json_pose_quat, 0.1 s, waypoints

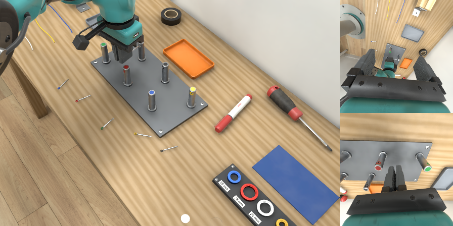R 697 160 71, 0 0 -100, -23 97 0, 4. L 674 358 296, 0 1 -100, 99 17 0, 94. Camera 408 -373 645, 38 45 -81, 79 -61 2
{"right": {"position": [0.697, 0.160, 0.071], "rotation": [0.001, -0.116, 0.993, -0.002], "gripper": 0.004}, "left": {"position": [0.674, 0.358, 0.296], "rotation": [0.003, -0.646, -0.763, -0.001], "gripper": 0.094}}

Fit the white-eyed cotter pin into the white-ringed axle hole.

{"right": {"position": [0.700, 0.161, 0.069], "gripper": 0.000}, "left": {"rotation": [0.003, -0.645, -0.765, 0.000]}}
